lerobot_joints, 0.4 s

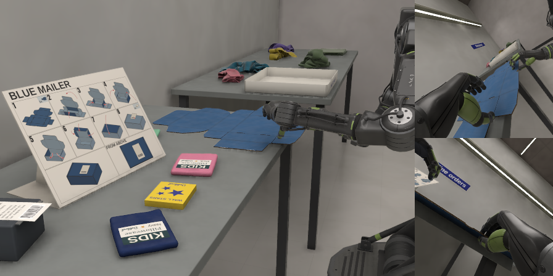R joints 6 26 -73 100 -100 -72 111, 391 -45 5, 94 8 -34, 34 3 94, 0, tips 16 44 123, 20 57 122, 3 58 120, -12 73 122, -27 75 109. L joints 4 54 -12 102 123 -51 -77, 425 216 66, 25 -56 -79, -31 73 -61, 57, tips 15 -11 124, 21 -83 126, 4 -83 125, -12 -83 122, -28 -85 109. Torso joints 373. Base. Camera 114 1606 466, 36 -89 -30, -93 -37 -1
{"right_j1.pos": 6.1, "right_j2.pos": 26.2, "right_j3.pos": -72.6, "right_j4.pos": 99.6, "right_j5.pos": -99.7, "right_j6.pos": -72.0, "right_j7.pos": 111.2, "right_grip.pos": 0, "right_thumb_x.pos": 16.0, "right_thumb_y.pos": 44.1, "right_thumb_z.pos": 122.9, "right_index_x.pos": 20.3, "right_index_y.pos": 56.6, "right_index_z.pos": 121.7, "right_middle_x.pos": 3.3, "right_middle_y.pos": 57.6, "right_middle_z.pos": 120.4, "right_ring_x.pos": -12.4, "right_ring_y.pos": 72.7, "right_ring_z.pos": 121.7, "right_little_x.pos": -27.5, "right_little_y.pos": 75.0, "right_little_z.pos": 109.1, "left_j1.pos": 3.6, "left_j2.pos": 54.2, "left_j3.pos": -11.9, "left_j4.pos": 102.0, "left_j5.pos": 123.1, "left_j6.pos": -51.4, "left_j7.pos": -76.7, "left_grip.pos": 59, "left_thumb_x.pos": 15.0, "left_thumb_y.pos": -11.0, "left_thumb_z.pos": 124.2, "left_index_x.pos": 20.9, "left_index_y.pos": -83.1, "left_index_z.pos": 125.5, "left_middle_x.pos": 4.1, "left_middle_y.pos": -82.7, "left_middle_z.pos": 124.9, "left_ring_x.pos": -12.5, "left_ring_y.pos": -83.3, "left_ring_z.pos": 121.7, "left_little_x.pos": -27.6, "left_little_y.pos": -84.9, "left_little_z.pos": 109.2, "t1.pos": 373.4, "forward.pos": 0.0, "left.pos": 0.0, "turn_left.pos": 0.0}

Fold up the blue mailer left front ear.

{"right_j1.pos": 5.1, "right_j2.pos": 28.2, "right_j3.pos": -69.7, "right_j4.pos": 111.2, "right_j5.pos": -91.6, "right_j6.pos": -67.6, "right_j7.pos": 100.3, "right_grip.pos": 0, "right_thumb_x.pos": 17.5, "right_thumb_y.pos": 68.6, "right_thumb_z.pos": 110.0, "right_index_x.pos": 20.0, "right_index_y.pos": 45.0, "right_index_z.pos": 116.7, "right_middle_x.pos": 4.5, "right_middle_y.pos": 47.0, "right_middle_z.pos": 114.1, "right_ring_x.pos": -12.5, "right_ring_y.pos": 72.7, "right_ring_z.pos": 121.8, "right_little_x.pos": -27.4, "right_little_y.pos": 74.9, "right_little_z.pos": 109.1, "left_j1.pos": 3.0, "left_j2.pos": 51.2, "left_j3.pos": -13.0, "left_j4.pos": 99.3, "left_j5.pos": 121.9, "left_j6.pos": -51.9, "left_j7.pos": -79.9, "left_grip.pos": 59, "left_thumb_x.pos": 15.1, "left_thumb_y.pos": -11.1, "left_thumb_z.pos": 124.1, "left_index_x.pos": 20.9, "left_index_y.pos": -83.2, "left_index_z.pos": 125.6, "left_middle_x.pos": 4.1, "left_middle_y.pos": -82.8, "left_middle_z.pos": 124.8, "left_ring_x.pos": -12.4, "left_ring_y.pos": -83.0, "left_ring_z.pos": 121.7, "left_little_x.pos": -27.6, "left_little_y.pos": -85.1, "left_little_z.pos": 109.1, "t1.pos": 373.4, "forward.pos": 0.2, "left.pos": 0.0, "turn_left.pos": 0.0}
